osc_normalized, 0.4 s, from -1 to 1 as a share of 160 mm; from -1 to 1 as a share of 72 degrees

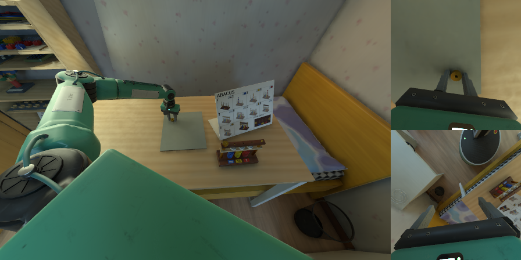R 375 -417 464, 0 0 -100, 0 100 0, 110. L 596 449 24, -1 0 -100, -21 98 0, 33. Base. Head 27 51. Camera 122 34 661, 56 29 -78, 45 -89 0

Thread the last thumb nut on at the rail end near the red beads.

[0.000, 0.000, 0.000, 0.000, 0.000, 0.000, -1.00, -0.002, 0.002, 0.056, 0.000, 0.000, 0.000, 1.00, 0.000, 0.000, 0.000, 0.000, 0.000]
